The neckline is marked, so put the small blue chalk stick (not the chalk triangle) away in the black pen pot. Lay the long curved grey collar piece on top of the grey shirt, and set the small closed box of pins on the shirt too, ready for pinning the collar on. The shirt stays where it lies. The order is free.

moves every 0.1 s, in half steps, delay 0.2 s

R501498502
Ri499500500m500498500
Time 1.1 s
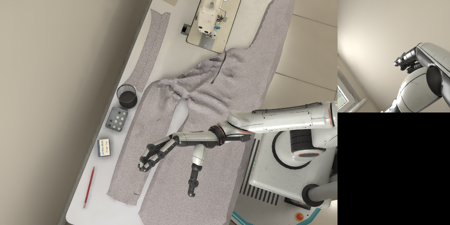C573 R500801290453508412417462541136t521485675i530648677m506649678r482650673l460647646e653776333

Ri497500500m500473498r500485502l500497502
Ri494500500m501437479r501441491l502469509
R501500502i493500499m502423446r502416458l509424494
Rm503445439r503430424l510414454
Rm502477457r501468434l506445436
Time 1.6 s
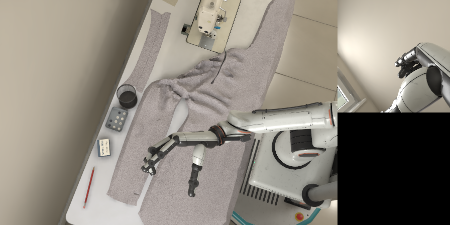C573 R500801290453508412417462541118t521485675i525648677m506600666r483608670l462626654e653776333

Rr501494466l501486451
Rm500498491r501500492l501501482
Ri499501500m500500493r501500497l501502491
R494508512500502497500t500506501i500496500
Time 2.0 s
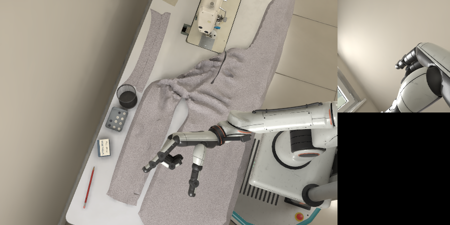C573 R500801290453508412417462541097t521484675i522643678m509562612r485557596l469555591e653776333

R483524530501508494500t500511501i500490500
R473542546502514490500t500513501i500488500
R464554557503516487500t500513500i500489500
R463558566504518486500t500512500i500488500
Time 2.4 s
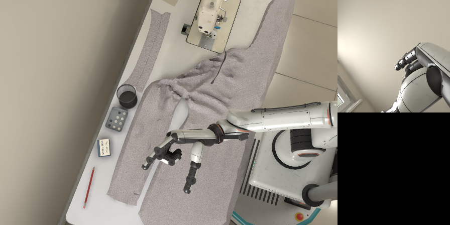C573 R498804294450510414418464544084t522493676i522635678m509562605r486557594l470556585e652776332

R463560572505520483500t500512500i500488500
R467562573505520483500t500513500i500489500
R469564576505520483500t500512500i500488495
R475562580505522483500t500510499i500488488
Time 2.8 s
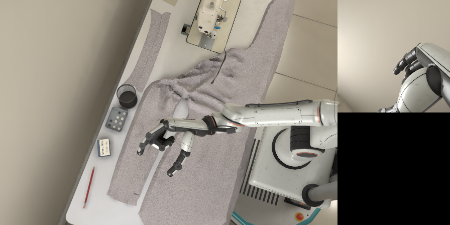C573 R489818309441518421420472554061t522508677i522620678m509562605r486557594l470556585e645774331

R482560582505522483500t500509494i501488481
R489558584503522485500t500510487i502490484
R493556583503522485500t501509484i502490491
R498558587502524483500t500503491i502490497
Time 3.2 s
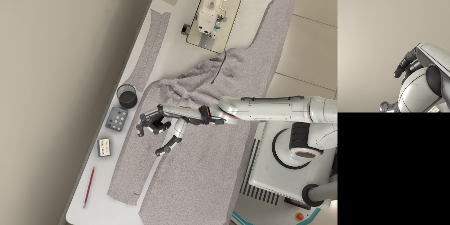C573 R484832327433528431426480564038t522523673i522603662m509562605r486557594l470556585e638773330

R503556586502522483500t501505490i501494499
R508554586502522483500t501510494i500495500
R512554588503522485500t502511495
R520552587503522485500t501509498i500498500
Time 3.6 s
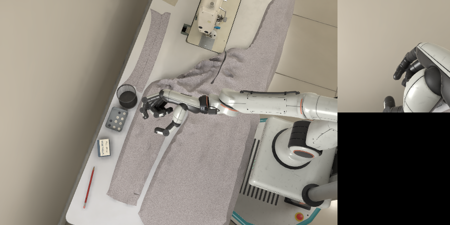C573 R483845346427537443435487575025t523531658i525593656m509562605r486557594l470556585e633773331

R522552588500524484500t500502500
R528548585500524484500t500499499i501494498m500500499r500501499l501500499
R532550587500522484500t500499500i500499500m500500501r500501500l501500500
R537548586499522486500t500501499i500498499m500500501
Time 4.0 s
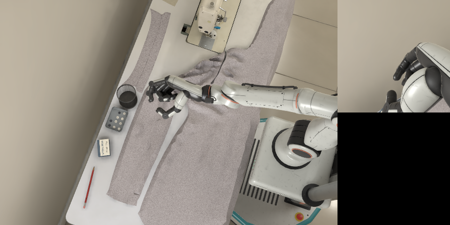C573 R487857365423545455446494584014t524541655i525591657m509562605r486557594l470556585e630772332

R540548584499524486500t501508498i501495498m500500497r500500497l500500498
R546544581501524486500t501503500i500501500m500501500r500500501l500499500
R549544579500522487500t500501501r500500501
R553544578499522486500l500500501
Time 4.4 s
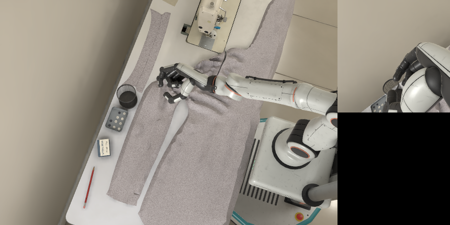C573 R495869384422553466460499592009t524544653i525587655m509561603r486557592l470556583e627772333

R556542578499522486500m500500501
R561540574499522486500
R564540572497522487500
R567538572497524487500
